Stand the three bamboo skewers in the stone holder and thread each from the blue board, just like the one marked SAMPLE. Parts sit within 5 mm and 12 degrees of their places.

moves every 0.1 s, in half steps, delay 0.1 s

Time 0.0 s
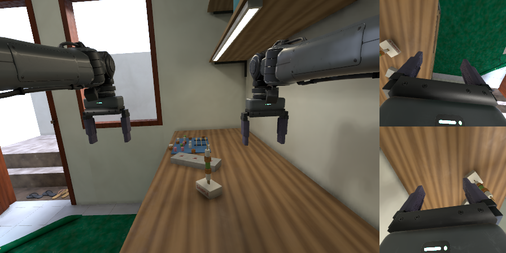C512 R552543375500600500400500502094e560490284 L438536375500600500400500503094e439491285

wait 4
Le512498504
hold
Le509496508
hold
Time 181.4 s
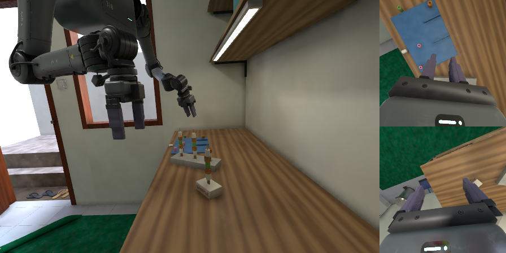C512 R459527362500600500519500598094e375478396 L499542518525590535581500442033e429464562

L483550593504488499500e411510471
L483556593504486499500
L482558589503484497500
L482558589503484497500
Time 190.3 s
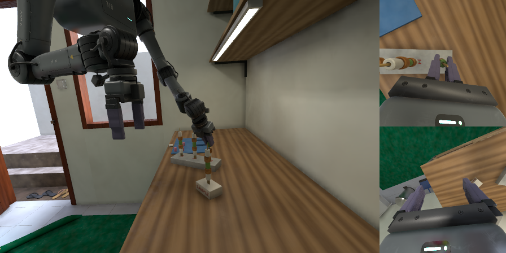C512 R459527362500600500519500598094e375478396 L521570455531586540578501437017e467481504

hold
hold
hold
hold
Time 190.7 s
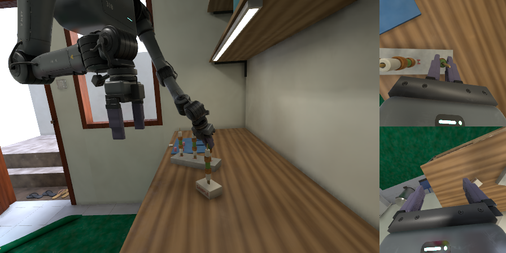C512 R459527362500600500519500598094e375478396 L521571455531586539578500437017e467482504

L500500500500500500512
hold
hold
hold
hold
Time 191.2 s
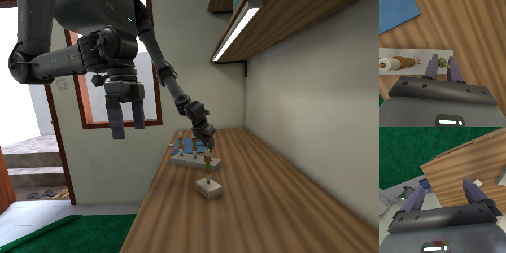C512 R459527362500600500519500598094e375478396 L521571455531587539578500437029e467482504

hold
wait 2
L494480492500500500511
L490458487
L500446506
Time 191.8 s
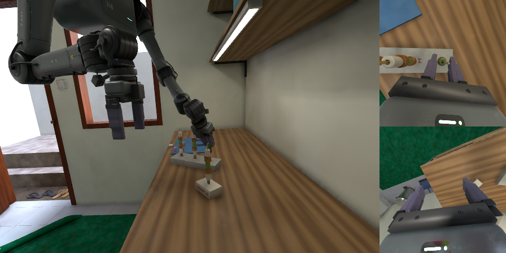C512 R459527362500600500519500598094e375478396 L519567454531587539578500437029e467481506

L513444532
L533464561500500500500
L547488580
L551500590
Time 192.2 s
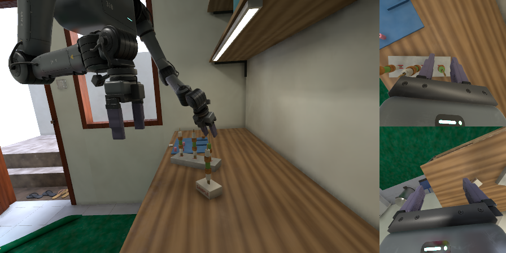C512 R459527362500600500519500598094e375478396 L526559466531587539578500437040e468480518

L548504590499500501500
L536508592
L519512598
L503520599499500501500
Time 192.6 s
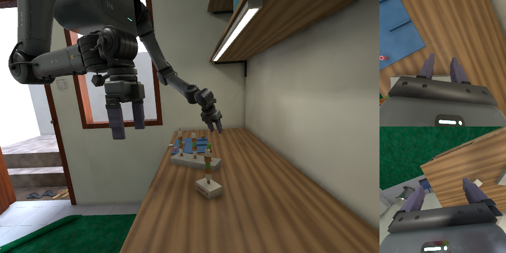C512 R459527362500600500519500598094e375478396 L534560486531587538578500437040e463479529

L492524599
L485526598497500500500e449496545
L485526598497500500500
L483526596499500501500
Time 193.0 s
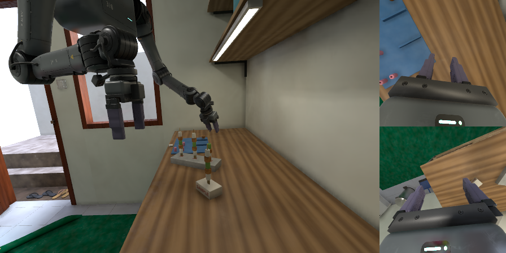C512 R459527362500600500519500598094e375478396 L531566508530588537578500437040e452478540

L486526599499500501500
L485526598497500503500
L483526596
L485526598496500501500
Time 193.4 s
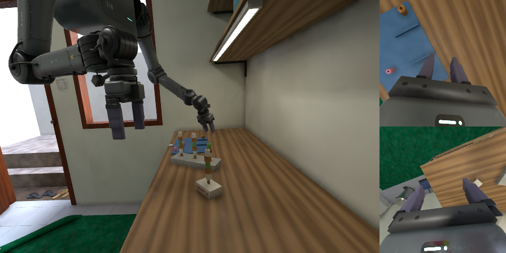C512 R459527362500600500519500598094e375478396 L528572530528589535578500437040e444475547

L485526598496500501500
L485526598497500503500e482490518
L485526598497500503500
L483526596496500504500
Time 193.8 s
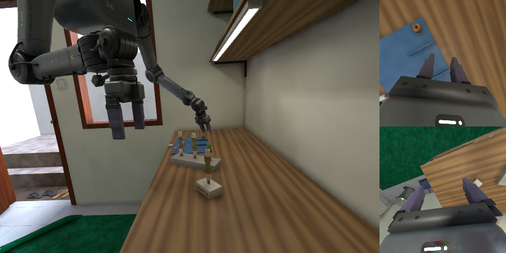C512 R459527362500600500519500598094e375478396 L524578552526591533578500437040e441472552

L485524595496500504500
L486522591
L487522581496500501500
L490516561
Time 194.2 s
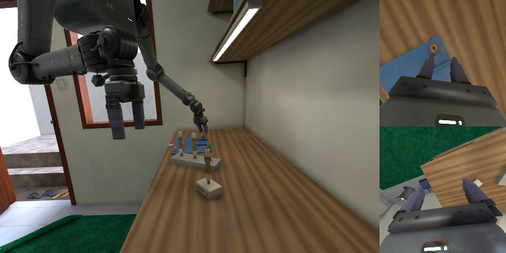C512 R459527362500600500519500598094e375478396 L521583572524592530578500437040e443470555

L494508540499500501500
L496506518
hold
hold
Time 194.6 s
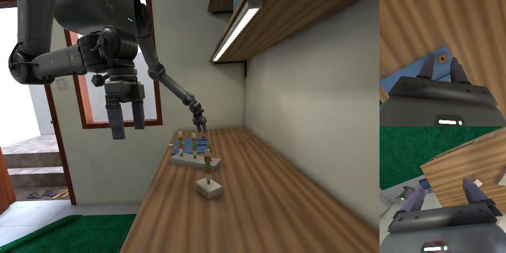C512 R459527362500600500519500598094e375478396 L520585578524593529578500437040e445469555

hold
hold
L500514500
L501528499
L501534499
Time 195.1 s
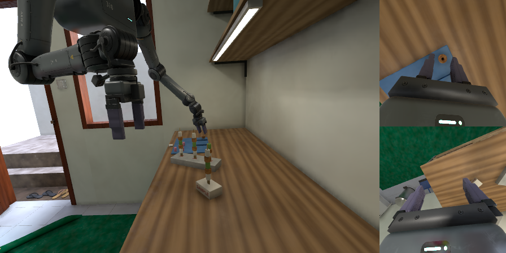C512 R459527362500600500519500598094e375478396 L520588577524593529578500437040e447471553

L500532500
L500528500
L500522500
L500512500
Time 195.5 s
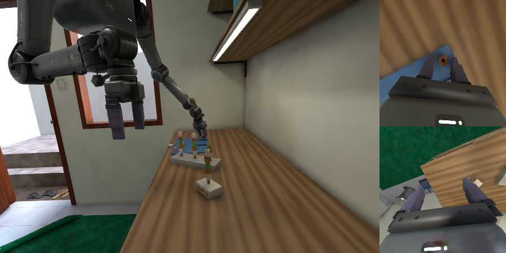C512 R459527362500600500519500598094e375478396 L520594577524593529578500437040e452473548

hold
hold
L500500500500500500480
hold
hold
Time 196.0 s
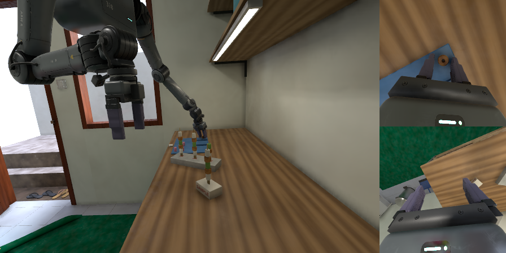C512 R459527362500600500519500598094e375478396 L520595578524593529578500437040e453473548

hold
hold
hold
hold
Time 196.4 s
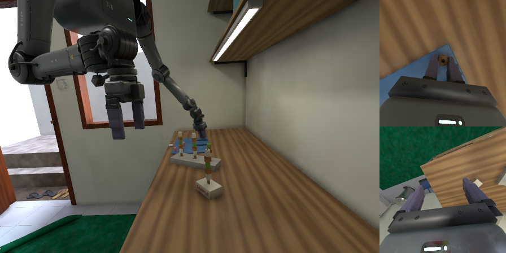C512 R459527362500600500519500598094e375478396 L520595578524593529578500437023e453473548

hold
hold
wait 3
L500478494
L500452486
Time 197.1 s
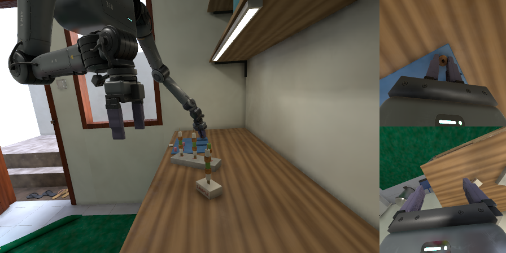C512 R459527362500600500519500598094e375478396 L521593577524593529578500437021e451473549

L497436466e442484536
L497432441
L497436421
L498438417
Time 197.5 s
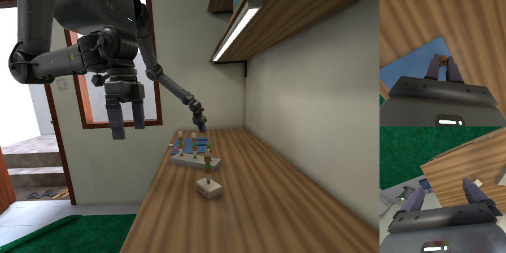C512 R459527362500600500519500598094e375478396 L520578565524593529578500437021e439469556

L497438415
L496440414
L498440414
L500438412e482516482
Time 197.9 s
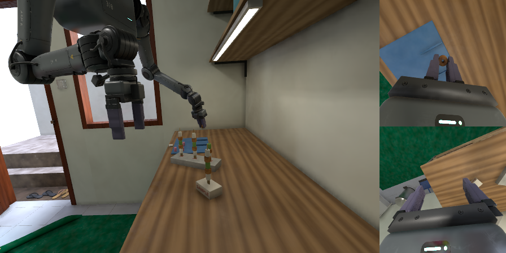C512 R459527362500600500519500598094e375478396 L519564546524593529578500437021e433468557

L498438414e483520475
L494440412e489520472
L498440414e496520467
L498442414e501522465
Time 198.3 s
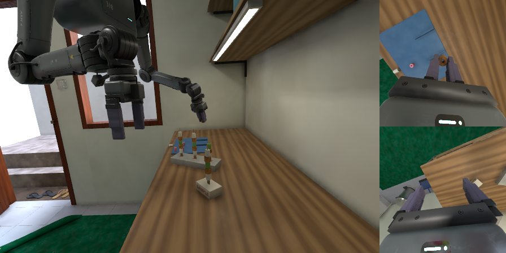C512 R459527362500600500519500598094e375478396 L518550527524593529578500437021e430473551

L497448409e510522465
L497456404
L498474400
L497490395
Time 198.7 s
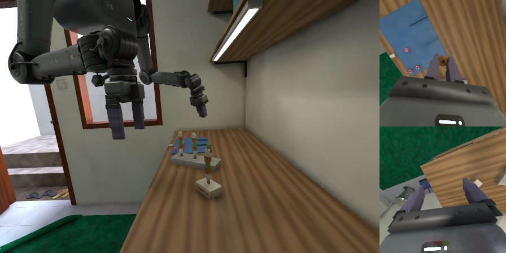C512 R459527362500600500519500598094e375478396 L518541506524593529578500437021e435477544

L497498395
L495500394
L495500394
L495500394499500501500
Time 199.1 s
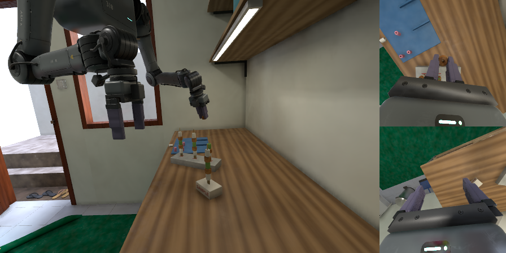C512 R459527362500600500519500598094e375478396 L517541482524592530578500437021e447480535

L495500394
L497502395
L497508401
L496516411
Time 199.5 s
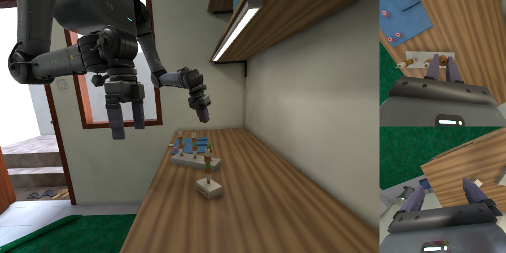C512 R459527362500600500519500598094e375478396 L516542459524593529578500437021e457483520

L497518435
L500516460
L499510482
hold
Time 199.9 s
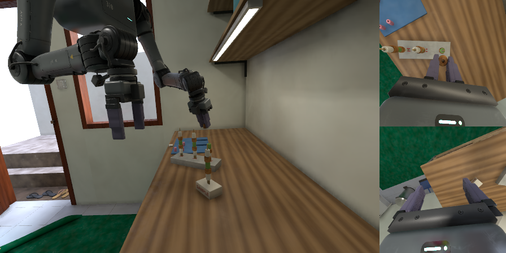C512 R459527362500600500519500598094e375478396 L516545449523593529578500437021e461483512

hold
hold
hold
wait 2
L507500507
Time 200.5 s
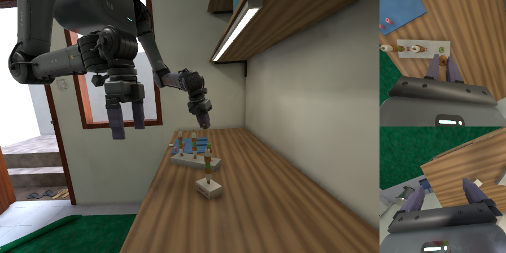C512 R459527362500600500519500598094e375478396 L515545449523593529578500437021e461483512

L511502514
L514504520
L514504520
L514504517
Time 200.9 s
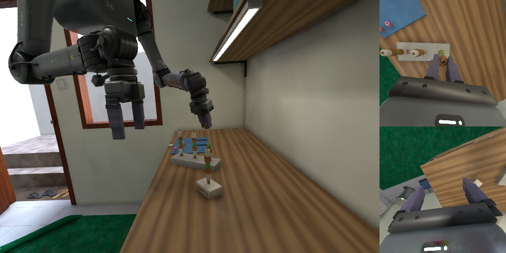C512 R459527362500600500519500598094e375478396 L518546453523593529578500437021e461483514

L510506510
L504512504
L501514501
L500520500
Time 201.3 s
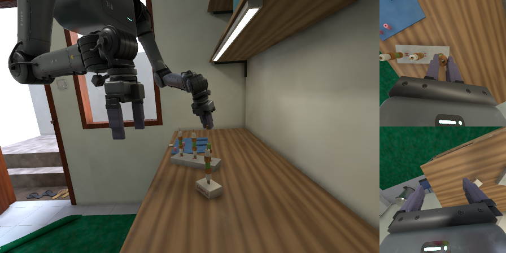C512 R459527362500600500519500598094e375478396 L520548454523593529578500437021e462483515

L500526500
L500538500
L500548500
L500548500
